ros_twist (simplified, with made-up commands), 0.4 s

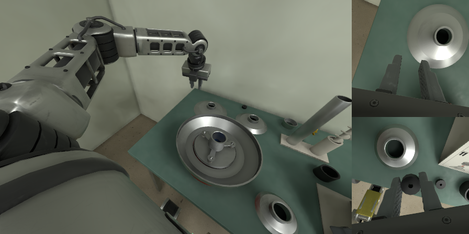R 306 -240 159, 13 6 -99, 50 -87 1, 26. L 586 262 190, 34 6 -94, 17 -98 0, 27. Base. Head 35 45. Camera 107 47 490, 58 41 -71, 57 -82 0

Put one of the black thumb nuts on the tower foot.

right_twist: {linear: {x: 0.007, y: 0.256, z: 0.034}, angular: {x: 0.00, y: 0.01, z: 0.02}}
right_gripper: {position: 0.000}
left_twist: {linear: {x: 0.000, y: 0.000, z: 0.000}, angular: {x: 0.00, y: 0.00, z: 0.00}}
left_gripper: {position: 0.027}
cmd_vel: {linear: {x: 0.000, y: 0.000}, angular: {z: 0.000}}
head: {pan: 0.00, tilt: 0.00}
